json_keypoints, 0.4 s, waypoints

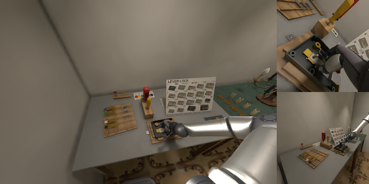R 404 -254 858, 0 8 -100, 100 1 0, 14, tips 12 21 104, 13 58 105, 5 36 62, -8 34 55. Base. Camera 132 -17 1511, 72 -13 -68, -17 -98 0
{"arm": {"points": [404.8, -263.0, 978.1, 387.6, -254.1, 858.5, 421.2, -253.8, 858.4], "thumb": [12.2, 20.9, 104.3], "index": [12.6, 57.7, 105.2], "middle": [5.0, 36.4, 61.5], "ring": [-8.2, 33.5, 55.4]}, "base": [0.0, 0.0, 0.000]}

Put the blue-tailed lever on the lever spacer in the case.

{"arm": {"points": [406.0, -261.1, 1007.8, 388.6, -252.0, 888.2, 422.7, -251.8, 888.1], "thumb": [12.3, 20.5, 104.4], "index": [12.4, 57.9, 105.1], "middle": [4.9, 36.5, 62.3], "ring": [-8.2, 33.2, 55.1]}}
